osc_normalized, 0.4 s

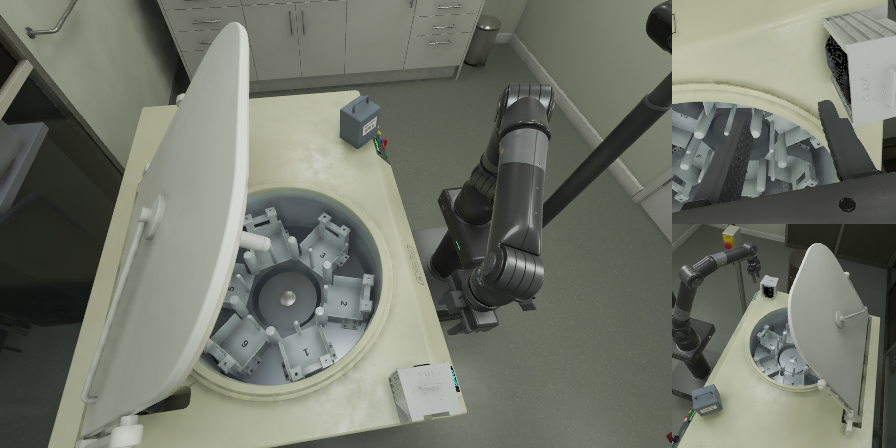R 412 467 1148, 14 0 -99, 0 100 0, 55. Camera 687 632 1832, -8 -53 -84, -99 14 1

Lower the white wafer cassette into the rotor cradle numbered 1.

[-0.053, 0.550, -0.087, 0.001, -0.034, 0.009, 0.01]
